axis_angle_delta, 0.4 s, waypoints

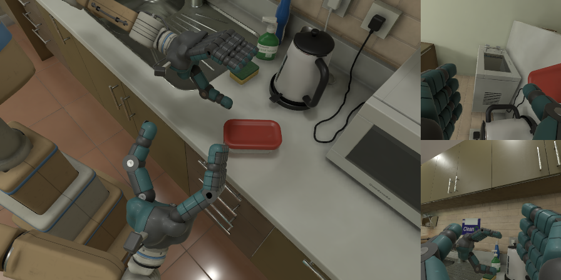R 544 123 326, -13 83 54, 99 16 0, 107, tips 0 -68 181, 43 65 183, 14 65 183, -14 65 183, -43 65 183. L 517 389 242, 99 -6 -12, -13 -16 -98, 120, tips 0 74 180, 43 -71 184, 14 -71 184, -14 -71 184, -43 -71 184. Camera 703 -85 757, -24 48 -84, 88 48 2

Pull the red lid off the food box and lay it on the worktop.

right position: 0.0 0.0 0.0; gripper: 10.8; thumb: 0.0 -0.1 0.0; index: 0.0 0.1 0.0; middle: 0.0 0.1 0.0; ring: 0.0 0.1 0.0; little: 0.0 0.1 0.0
left position: 1.5 0.2 -1.0; rotation: -0.82 0.36 0.45 23.4; gripper: 12.0; thumb: 0.0 0.0 0.0; index: 0.0 0.0 0.0; middle: 0.0 0.0 0.0; ring: 0.0 0.0 0.0; little: 0.0 0.0 0.0
